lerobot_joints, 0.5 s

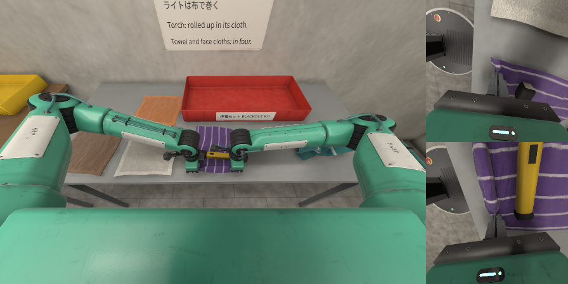R joints 71 34 -100 122 -115 82 1, 406 -94 19, 0 0 -100, 100 0 0, 2. L joints 81 30 -111 122 68 -73 7, 404 82 18, 1 0 -100, 100 1 1, 2. Torso joints 646. Base. Head 0 55. Camera 128 0 625, 57 0 -82, 0 -100 0
{"right_j1.pos": 70.8, "right_j2.pos": 34.3, "right_j3.pos": -99.6, "right_j4.pos": 122.3, "right_j5.pos": -114.6, "right_j6.pos": 81.7, "right_j7.pos": 0.8, "right_grip.pos": 2, "left_j1.pos": 80.8, "left_j2.pos": 30.1, "left_j3.pos": -110.9, "left_j4.pos": 122.0, "left_j5.pos": 68.3, "left_j6.pos": -73.3, "left_j7.pos": 7.4, "left_grip.pos": 2, "t1.pos": 645.7, "forward.pos": 0.0, "left.pos": 0.0, "turn_left.pos": 0.0, "pan.pos": 0.0, "tilt.pos": 55.0}

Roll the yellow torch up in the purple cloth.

{"right_j1.pos": 70.0, "right_j2.pos": 34.2, "right_j3.pos": -100.1, "right_j4.pos": 126.5, "right_j5.pos": -115.5, "right_j6.pos": 83.6, "right_j7.pos": 5.0, "right_grip.pos": 3, "left_j1.pos": 80.0, "left_j2.pos": 30.1, "left_j3.pos": -111.1, "left_j4.pos": 126.8, "left_j5.pos": 66.7, "left_j6.pos": -75.0, "left_j7.pos": 12.1, "left_grip.pos": 3, "t1.pos": 646.0, "forward.pos": -0.1, "left.pos": 0.1, "turn_left.pos": 0.0, "pan.pos": 0.0, "tilt.pos": 55.0}
